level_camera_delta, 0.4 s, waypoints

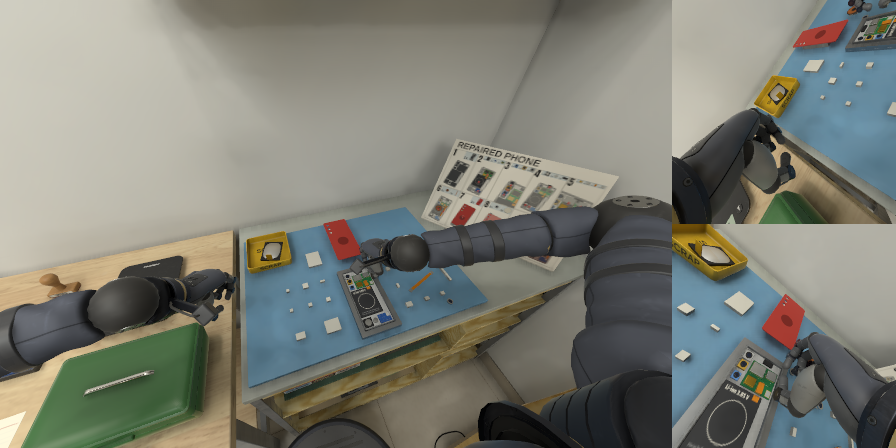R 93 528 382, -2 100 3, -32 -4 95, 3, tips 17 34 106, 18 60 108, 6 43 74, -10 39 64, -21 39 59. L -258 489 254, 0 100 0, -20 0 -98, 6, tips 18 -32 106, 18 -61 108, 7 -43 74, -10 -40 66, -21 -39 59. Base. Camera 1458, 0 68 73, 100 0 0

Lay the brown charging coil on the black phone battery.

R506490502500500500501t500499500i500500500m500500500r500501502l500500500 L500500500500500500501t500500500i500500500m500500500r500500500l500500500 B500500500
